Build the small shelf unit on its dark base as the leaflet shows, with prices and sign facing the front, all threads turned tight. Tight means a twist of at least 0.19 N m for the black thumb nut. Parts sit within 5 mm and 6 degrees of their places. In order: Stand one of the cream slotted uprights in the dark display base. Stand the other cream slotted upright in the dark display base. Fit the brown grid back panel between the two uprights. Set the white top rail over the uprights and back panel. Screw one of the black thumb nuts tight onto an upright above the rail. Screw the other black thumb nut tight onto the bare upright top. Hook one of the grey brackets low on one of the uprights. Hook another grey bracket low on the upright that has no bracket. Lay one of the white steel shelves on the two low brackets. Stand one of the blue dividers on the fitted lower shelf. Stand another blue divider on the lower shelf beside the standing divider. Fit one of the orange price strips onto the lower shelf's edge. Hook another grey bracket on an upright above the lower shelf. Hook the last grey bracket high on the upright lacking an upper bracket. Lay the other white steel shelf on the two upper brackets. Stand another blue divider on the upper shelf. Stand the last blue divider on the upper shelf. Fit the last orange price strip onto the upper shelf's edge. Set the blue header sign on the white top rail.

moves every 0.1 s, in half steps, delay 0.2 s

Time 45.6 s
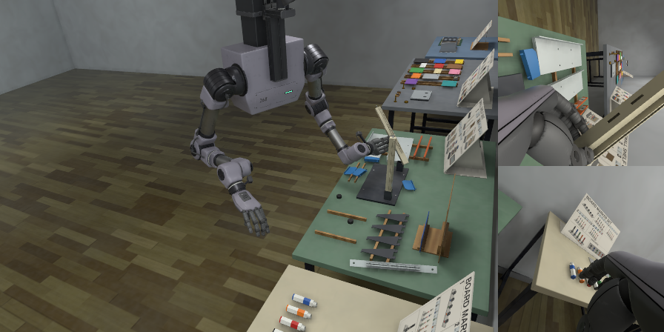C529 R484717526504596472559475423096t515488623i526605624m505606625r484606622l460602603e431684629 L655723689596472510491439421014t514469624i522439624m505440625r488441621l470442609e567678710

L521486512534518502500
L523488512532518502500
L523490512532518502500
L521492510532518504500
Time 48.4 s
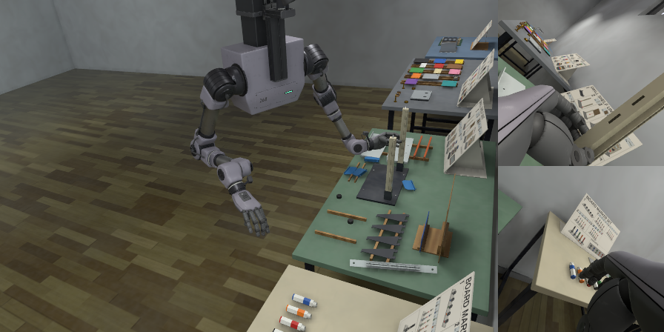C529 R484717526504596472559475423096t515488623i526605624m505606625r484606622l460602603e431684629 L669730693587498450450504414014t514469624i522440624m505440625r488441621l470442609e579670716

L502514500
L502508500
L500504500
hold
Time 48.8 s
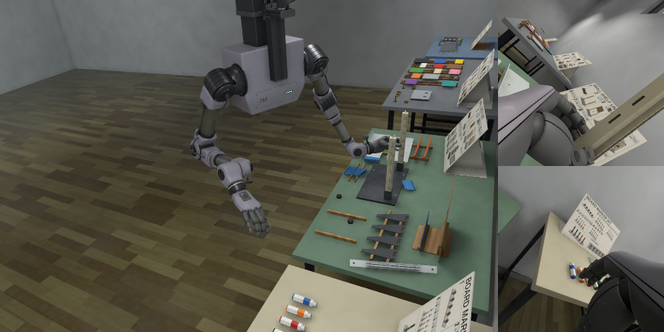C529 R484717526504596472559475423096t515488623i526605624m505606625r484606622l460602603e431684629 L669735693587498450450504413014t514469624i522440624m505440625r488441621l470442609e579674712

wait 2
Lt502484496i500507498m500506498r500502499
Lt499500500i500501500m500501500r500501500
Lt500501500i500499500m500499500r500499500l500499500
hold
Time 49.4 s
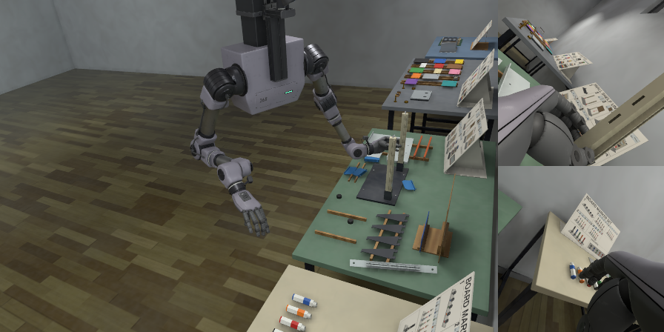C529 R484717526504596472559475423096t515488623i526605624m505606625r484606622l460602603e431684629 L669736693587498450450504413015t515470624i522440624m505440625r488441621l470442609e579674711

Lt500500499i500499500m500499500r500498500l500498500
Li500499500m500499500l500498500
Lt500504500i500495500m500494500r500495500l499495500
Lt500508500i501490501m500490500r499490500l498490500
